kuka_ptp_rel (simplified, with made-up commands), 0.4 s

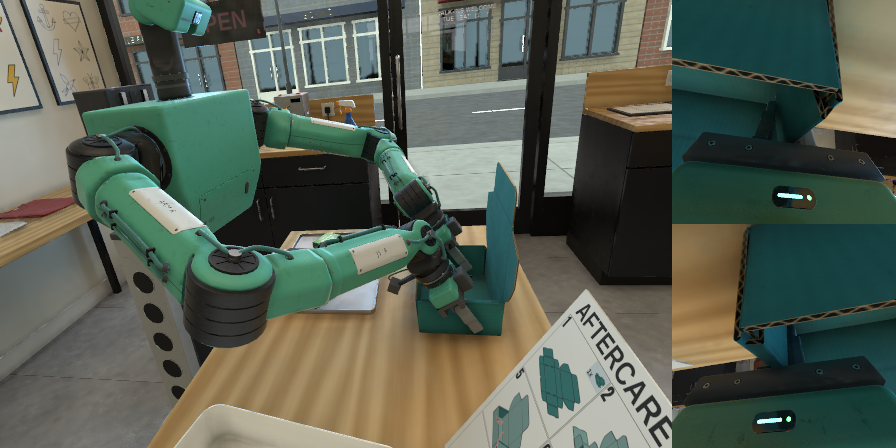R joints 73 28 -94 92 43 -64 70, 699 -87 27, 55 7 -83, -11 99 1, 9. L joints 70 34 -89 100 36 -74 81, 673 136 36, 57 6 -82, -11 99 -1, 22. Torso joints 623. Base. Camera 700 -760 525, -34 86 -38, 94 32 -11

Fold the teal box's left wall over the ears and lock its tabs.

R: PTP_REL {A1 -0.02, A2 -0.18, A3 0.00, A4 -0.42, A5 0.19, A6 0.14, A7 -0.23}
R: GRIP(6.4)
L: PTP_REL {A1 -1.81, A2 -0.45, A3 -0.45, A4 -1.79, A5 -1.60, A6 1.78, A7 -0.01}
L: GRIP(21.1)
